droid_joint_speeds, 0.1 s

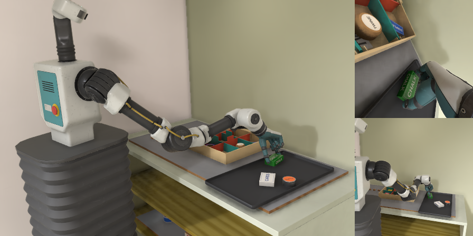R joints 36 27 62 15 -59 -22, 594 -520 41, 2 -36 -93, 100 7 -1, 58, tips 15 -3 124, 15 95 127, 6 43 74, -10 41 66, -21 40 59. Torso joints 428. Base. Camera -748 -1301 689, 68 68 -29, 69 -72 -6

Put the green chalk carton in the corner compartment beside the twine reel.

[0.00, 0.00, 0.00, 0.00, 0.00, 0.00, 0.58, 0.001, 0.033, 0.017, 0.000, -0.059, 0.018, 0.000, 0.000, -0.021, 0.000, 0.000, -0.020, -0.003, 0.000, -0.011, 0.000, 0.000, 0.000, 0.00]
